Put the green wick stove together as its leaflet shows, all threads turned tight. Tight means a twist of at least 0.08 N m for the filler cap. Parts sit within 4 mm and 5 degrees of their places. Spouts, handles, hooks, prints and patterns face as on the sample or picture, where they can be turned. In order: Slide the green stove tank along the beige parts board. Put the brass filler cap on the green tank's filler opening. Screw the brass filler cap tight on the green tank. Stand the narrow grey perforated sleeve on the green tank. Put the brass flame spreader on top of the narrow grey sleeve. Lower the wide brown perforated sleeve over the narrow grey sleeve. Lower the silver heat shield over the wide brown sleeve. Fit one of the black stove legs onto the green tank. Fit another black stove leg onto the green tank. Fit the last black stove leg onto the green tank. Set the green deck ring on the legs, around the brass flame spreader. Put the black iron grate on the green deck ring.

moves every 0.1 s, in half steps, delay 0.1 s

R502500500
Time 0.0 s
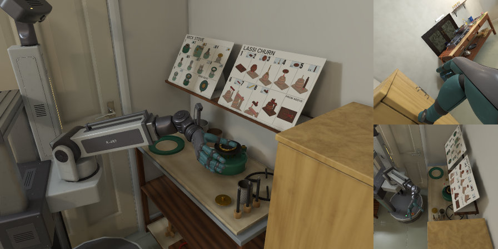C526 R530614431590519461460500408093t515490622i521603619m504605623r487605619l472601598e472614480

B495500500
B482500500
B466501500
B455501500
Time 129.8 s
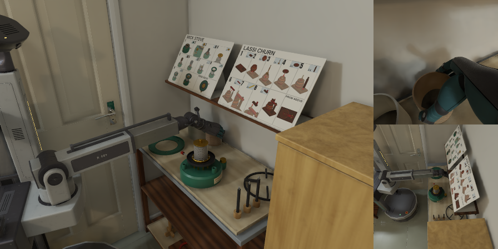C526 R534690615511575565598501483091t514492622i521599620m504597623r487594619l472592603e480655570

hold
hold
hold
Ri500490502r501498500 B498499500
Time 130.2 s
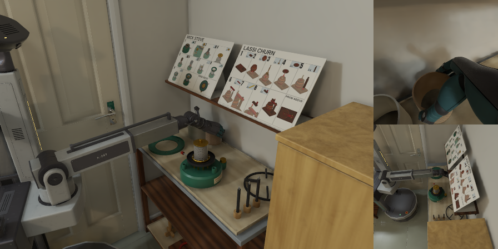C526 R534690615511575565598501483091t515492622i521599620m504597623r487594620l472592603e480654570

B492498500
B489497500
B492498500
Ri499491502r500496501
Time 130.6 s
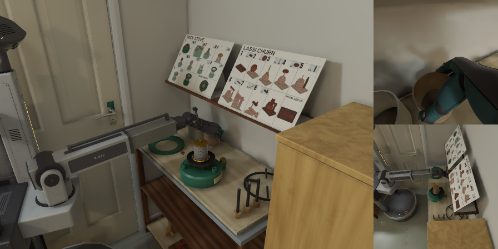C526 R531689613511575565598501483091t515492622i521599620m504597623r488594619l472592603e478654569

hold
hold
Rr500498500
hold
hold
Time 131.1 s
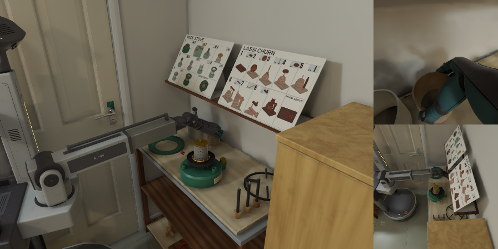C526 R531690613511575565598501483091t515492622i521599620m503597623r487594620l472592603e477654568

R492492484
R484484468500502500500t500522502r501496501
R475472450
R469464436500502500500
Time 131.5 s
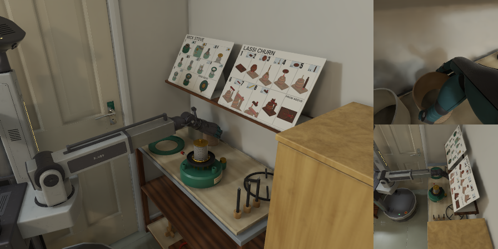C526 R530688610511575565598501482091t515493622i521599620m503597623r487595619l472592603e475653565

R463454426500504500500r500498500
R459448419500504500500
R461440417500504500500
R467434420
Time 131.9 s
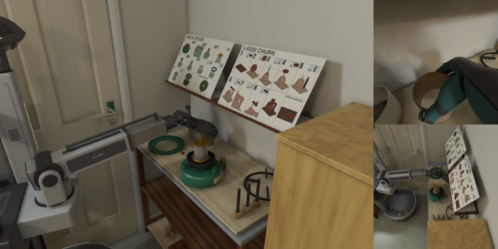C526 R523680597513575565598501480091t515492622i521599620m503597623r487595620l472592603e466645552

R473426422500502500500
R477422426
R483418428500502502500
R489416430t499522502m501492500r501497500
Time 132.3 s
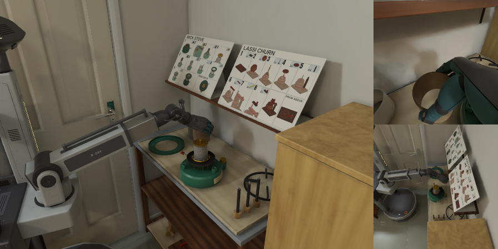C526 R515663578515575565597500478091t515493622i521599620m503597623r487595619l472592603e459633538

R493416428500500500500
R497418426500498500500
R499426420500496500500r500496501
R501436414500496500500
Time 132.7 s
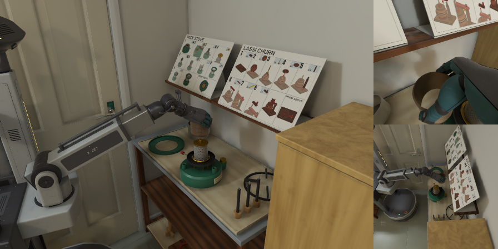C526 R513645562514575565597501477091t514492622i521599620m504597623r488595619l472592603e456618525

R501450408500496500500
R503466408500494500500
R503488420
R503508436500498500500
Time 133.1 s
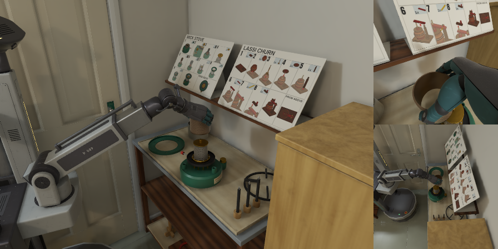C526 R513634543512575565598501481091t514492622i521599620m504597623r487594620l472592603e457609508

R501522460500498500500
R502526480t501522502i500491502m501492501r501497500
R502516494
R502506498
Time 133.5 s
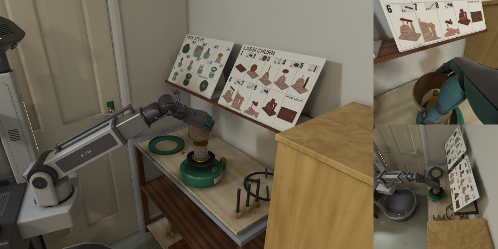C526 R513638534511574566598501483091t514492622i521599620m504597623r487594620l472592603e457612500

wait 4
R502500500
R502500502
hold
hold
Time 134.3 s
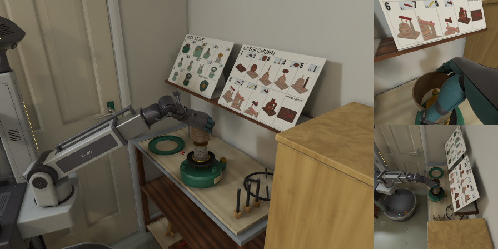C526 R513638534511575566598501482091t514492622i521599620m504597623r488595619l472592603e457613500

Rt502521502i499492502m500492500r500496501
hold
R502508498500500502500
R502520498
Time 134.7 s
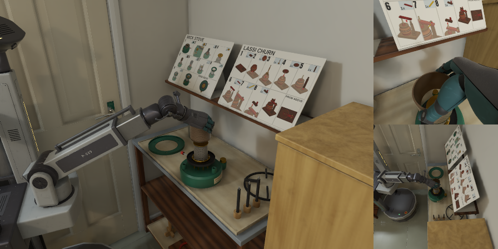C526 R513639534511575566598501482091t516492622i521600620m504597623r488594620l472592603e457613500

R502534498500500502500t500521502r500498500
R502546498
R502552498
R502556500
